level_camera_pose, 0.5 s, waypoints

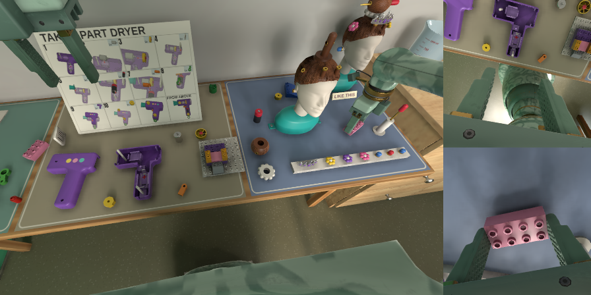R 447 517 424, 7 99 -9, 80 0 60, 63. L -229 194 255, 0 100 0, 99 0 16, 49. Base. Head -9 57. Camera 545, 0 84 54, 100 0 0
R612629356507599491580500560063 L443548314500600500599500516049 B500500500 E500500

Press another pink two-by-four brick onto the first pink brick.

R605606353506600492580500560053 L423563318500600500600500506050
